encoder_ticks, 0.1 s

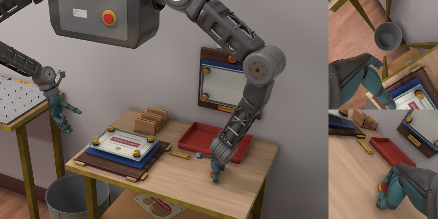R joints -23 64 -64 90 -86 -30 139, 110 -373 -3, 0 0 -100, 94 34 0, 16, tips 17 25 107, 17 68 108, 6 43 67, -10 41 59. L joints -58 44 -8 114 50 -42 97, 89 241 94, 0 -87 -50, 0 -50 87, 96, tips 15 12 123, 24 -106 124, 6 -106 125, -10 -41 66. Torso joints 611. Base. Camera -1231 -764 1025, 80 36 -47, 42 -91 1
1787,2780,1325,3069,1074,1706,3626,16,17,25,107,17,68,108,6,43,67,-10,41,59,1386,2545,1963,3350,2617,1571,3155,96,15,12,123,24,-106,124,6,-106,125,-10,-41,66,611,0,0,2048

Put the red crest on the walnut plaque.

1785,2804,1329,3123,1106,1720,3559,0,18,30,105,18,61,105,6,43,65,-10,42,57,1386,2545,1963,3350,2617,1571,3155,96,15,12,123,24,-106,125,6,-106,125,-10,-40,65,611,0,0,2048
